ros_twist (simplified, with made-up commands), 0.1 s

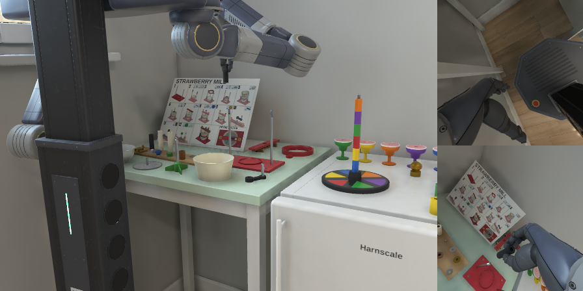R 429 -123 1169, 1 -1 -100, 99 13 1, 8, tips 15 35 124, 24 59 126, 6 57 125, -10 43 55, -22 42 51. L 86 194 578, -67 -6 -74, -74 -6 67, 96, tips 15 12 123, 21 -106 124, 4 -106 125, -13 -107 122, -28 -104 102. Base. Camera -786 -679 1218, 88 43 -23, 43 -90 -3

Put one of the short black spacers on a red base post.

right_twist: {linear: {x: -0.018, y: -0.041, z: -0.137}, angular: {x: 0.00, y: 0.00, z: 0.00}}
right_gripper: {position: 0.000}
right_thumb: {thumb_x: 0.000, thumb_y: 0.000, thumb_z: 0.000}
right_index: {index_x: 0.000, index_y: 0.000, index_z: 0.000}
right_middle: {middle_x: 0.000, middle_y: 0.000, middle_z: 0.000}
right_ring: {ring_x: 0.000, ring_y: 0.000, ring_z: 0.000}
right_little: {little_x: 0.000, little_y: 0.000, little_z: 0.000}
left_twist: {linear: {x: 0.000, y: -0.004, z: 0.002}, angular: {x: 0.00, y: 0.00, z: 0.00}}
left_gripper: {position: 0.096}
left_thumb: {thumb_x: 0.000, thumb_y: 0.000, thumb_z: 0.000}
left_index: {index_x: 0.000, index_y: 0.000, index_z: 0.000}
left_middle: {middle_x: 0.000, middle_y: 0.000, middle_z: 0.000}
left_ring: {ring_x: 0.000, ring_y: 0.000, ring_z: 0.000}
left_little: {little_x: 0.000, little_y: 0.000, little_z: 0.000}
cmd_vel: {linear: {x: 0.000, y: 0.000}, angular: {z: 0.00}}
